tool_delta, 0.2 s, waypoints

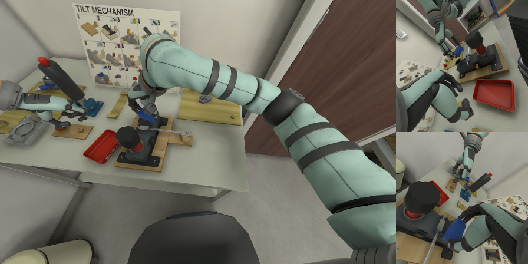R -149 318 267, 0 100 0, -92 0 40, 47, tips 12 10 104, 20 70 106, 6 70 106. L -351 329 230, 0 100 0, -88 0 -48, 10, tips 14 -23 90, 15 -56 91, 5 -36 62. Base. Head -6 42. Camera 440, 3 85 53, 100 -3 0

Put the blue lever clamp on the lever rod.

R518510507499500482486t500514499i500494500m500491499 L500500500500500500501t500501500i500500500m500500500 B500500500 E500500
